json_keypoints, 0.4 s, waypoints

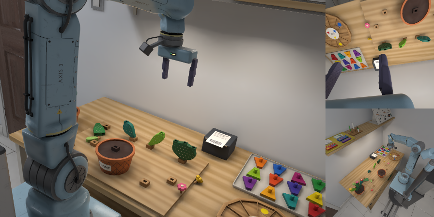R 389 -84 1188, 0 0 -100, 0 100 0, 72. Camera -291 -461 1439, 79 44 -42, 52 -85 10
{"arm": {"points": [389.1, -83.7, 1308.3, 389.0, -129.7, 1188.3, 389.0, -37.7, 1188.3]}}

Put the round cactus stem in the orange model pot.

{"arm": {"points": [411.9, -88.4, 1274.7, 420.9, -133.5, 1154.7, 403.1, -43.2, 1154.8]}}
